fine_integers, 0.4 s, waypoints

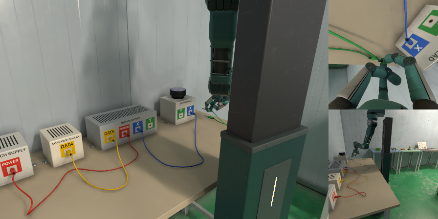R 427 -290 888, 52 13 -84, 82 21 54, 21, tips 0 29 105, 11 6 149, -13 7 150. Base. Camera -492 544 1324, 81 -48 -33, -51 -86 0
42673,-28972,88821,16697,21537,6274,2089,0,2920,10523,1080,624,14876,-1261,728,14957,0,0,0

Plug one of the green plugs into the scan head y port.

37339,-24670,92704,16305,20786,6170,622,0,2914,10587,-748,-435,13539,163,-70,14062,-1,0,-4
